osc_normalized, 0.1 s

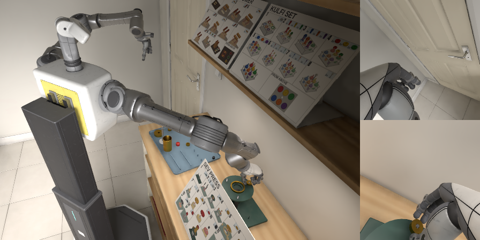R 318 -750 118, 0 0 -100, 63 -78 0, 27, tips 15 29 134, 26 72 135, 7 72 136, -11 43 71. L 662 82 488, 0 0 -100, -94 -35 0, 104, tips 9 10 133, 25 -112 135, 6 -113 135, -11 -113 131. Base. Camera -555 -843 1083, 70 39 -59, 49 -87 1

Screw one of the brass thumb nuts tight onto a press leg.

[0.000, 0.000, 0.000, 0.001, 0.002, -0.013, 0.50, 0.004, 0.015, 0.001, 0.000, -0.013, 0.000, 0.000, -0.018, 0.000, 0.000, 0.000, 0.000, 0.000, 0.000, 0.000, 0.000, 0.000, 0.000, -1.00, 0.000, 0.000, 0.000, 0.000, 0.000, 0.000, 0.000, 0.000, 0.000, 0.000, 0.000, 0.000, 0.000, 0.000, 0.000]
